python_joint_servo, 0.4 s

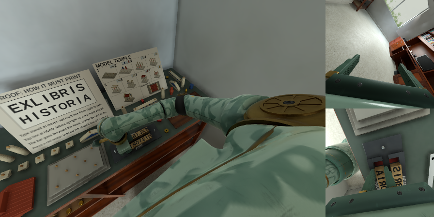R joints 57 16 -80 100 90 -114 33, 379 -20 832, 0 0 -100, 99 -11 0, 25. L joints -8 -1 17 52 13 -133 66, -32 376 626, -91 34 -25, 11 75 65, 110. Torso joints 351. Base. Head -38 51. Camera 121 -46 1381, 49 -39 -78, -62 -79 0
right.servo_j([0.997, 0.278, -1.400, 1.737, 1.579, -1.998, 0.582])
right.gripper.move(0.025)
left.servo_j([-0.140, -0.010, 0.289, 0.916, 0.229, -2.321, 1.152])
left.gripper.move(0.110)
torso.move(0.351)
base.move(0.000, 0.000, 0.000)
head.move(-0.663, 0.893)

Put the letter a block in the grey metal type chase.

right.servo_j([0.998, 0.276, -1.404, 1.732, 1.585, -2.002, 0.576])
right.gripper.move(0.040)
left.servo_j([-0.140, -0.010, 0.289, 0.917, 0.229, -2.322, 1.152])
